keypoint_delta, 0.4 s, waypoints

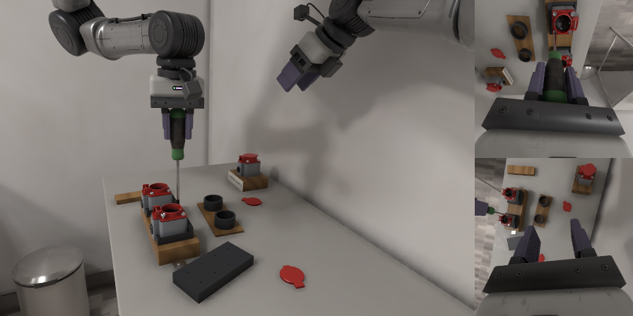R 121 26 643, -48 74 47, 70 -1 72, 50. L -111 127 564, -2 100 7, -97 -1 -23, 29. Base. Camera 372, 1 30 95, 100 -4 0

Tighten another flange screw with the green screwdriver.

R500500500501501499501500499 L496502500537500516481500484 B500500500
